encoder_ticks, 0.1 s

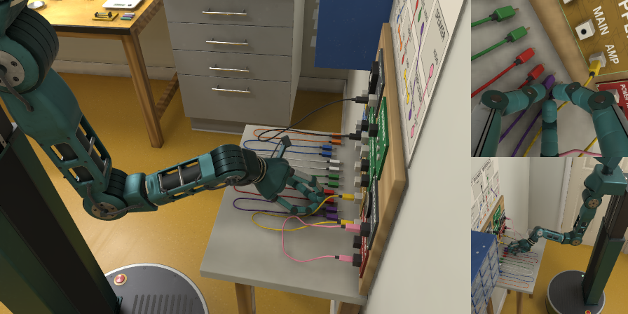R joints -4 2 109 26 -71 57, 567 51 32, 83 -16 -53, 10 -90 43, 11, tips 0 -14 153, 12 7 152, -12 7 152. Torso joints 649. Camera 447 -539 746, -6 72 -69, 100 3 -6
1998,2069,3290,2343,1238,2701,11,0,-14,153,12,7,152,-12,7,152,649

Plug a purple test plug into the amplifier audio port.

2001,2088,3247,2345,1261,2697,17,0,-17,153,15,8,152,-15,8,152,649
